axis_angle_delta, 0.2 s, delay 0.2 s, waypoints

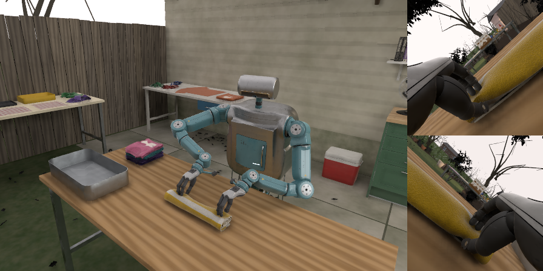R 576 -117 840, 52 2 -86, 85 4 52, 30, tips 15 25 124, 21 69 125, 4 69 125. L 575 124 840, 52 -1 -85, -85 2 -52, 27, tips 15 -26 124, 21 -68 126, 4 -67 125. Base. Camera 1403 690 1576, -72 -60 -34, -64 76 2

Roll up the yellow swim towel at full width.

right position: -0.5 0.0 0.4; rotation: -0.07 1.00 -0.01 7.5; gripper: 4.8; thumb: 0.0 -0.8 0.0; index: 0.0 1.3 0.0; middle: 0.0 1.3 0.0
left position: -0.5 0.0 0.4; rotation: 0.06 1.00 0.00 8.1; gripper: 4.4; thumb: 0.0 0.8 0.0; index: 0.0 -1.3 0.0; middle: 0.0 -1.0 0.0
base: 0.0 0.0 0.0
